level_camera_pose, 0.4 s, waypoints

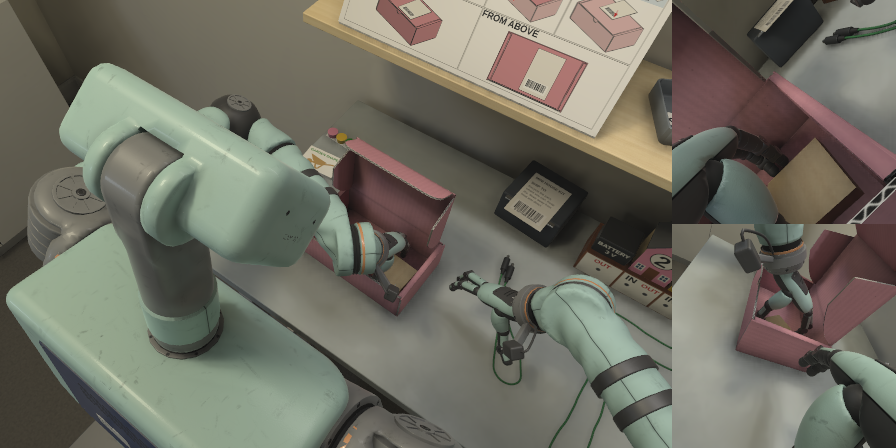R 225 767 317, -13 98 -16, -40 10 91, 81, tips 13 -31 89, 18 110 90, 3 110 91. L 98 835 459, 1 100 0, -63 0 -78, 69, tips 13 2 105, 18 -80 105, 4 -80 105. Base. Camera 1653, 0 83 55, 100 0 0
R556692329487598484460510591081t500500500i500500500m500500500 L525709365501600500437500422069t500500500i500500500m500500500 B500500500

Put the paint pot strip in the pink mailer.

Rt501500501i500501500 L524695365500600499430499428062t500495500i500505500m500505500
